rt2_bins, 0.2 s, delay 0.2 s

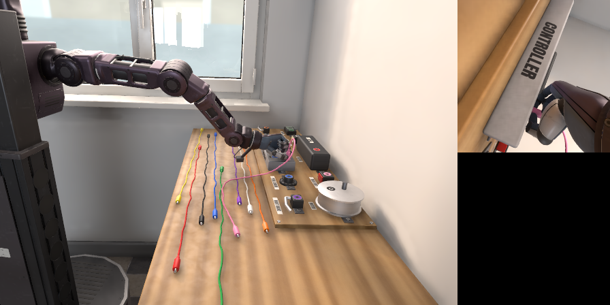R 155 -837 55, -45 -82 -36, 85 -51 9, 1, tips 13 30 89, 15 49 93, 5 38 53, -9 36 47, -18 35 43. Base. Camera -791 -745 420, 93 11 -36, 13 -99 3

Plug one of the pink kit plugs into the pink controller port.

0 131 135 130 128 128 128 214 129 126 129 128 131 127 128 127 133 128 127 131 128 127 130 128 128 128
